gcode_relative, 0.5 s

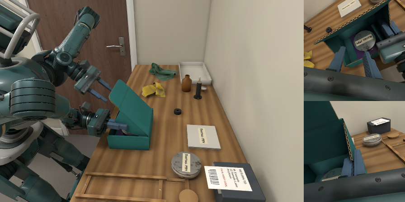R 478 -85 107, 99 -6 -10, -6 -100 -5, 2. L 391 27 177, 75 -2 -66, -45 -75 -49, 40. Base. Camera 635 -630 539, -8 86 -50, 100 8 -2

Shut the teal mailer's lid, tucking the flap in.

T1 G91 G1 X0.0 Y0.0 Z0.0 A0.0 B0.0 C0.0 S3.6
T2 G91 G1 X3.4 Y-12.9 Z39.0 A13.2 B7.8 C-12.4 S40.3
